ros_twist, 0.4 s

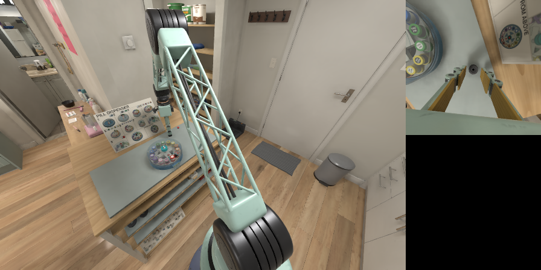R 866 -269 72, 0 0 -100, 89 -46 0, 48. Base. Camera 41 150 746, 55 -54 -64, -70 -71 0

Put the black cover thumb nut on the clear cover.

twist: {linear: {x: -0.002, y: 0.002, z: -0.049}, angular: {x: 0.00, y: 0.00, z: 0.00}}
gripper: {position: 0.048}
cmd_vel: {linear: {x: 0.000, y: 0.000}, angular: {z: 0.000}}
